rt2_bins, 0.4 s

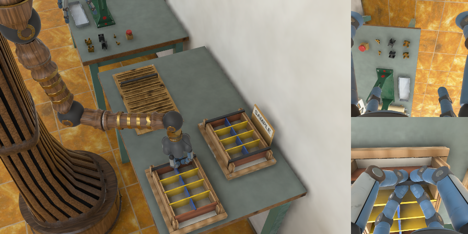R 545 -450 77, 11 1 -99, 72 -69 7, 14, tips 0 -17 177, 16 -1 177, -2 17 177, -18 1 177. L 323 559 281, 8 -1 -100, -65 -76 -4, 195, tips 0 110 179, 110 0 179, 0 -110 179, -110 0 179. Base. Camera 183 -1350 1487, 23 61 -76, 94 -35 0

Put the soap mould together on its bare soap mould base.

0 128 128 130 128 128 128 228 130 115 134 142 119 134 119 144 136 113 137 137 128 128 128 128 128 128 0 128 128 128 128 128 128 128 128 128 128 128 128 128 128 128
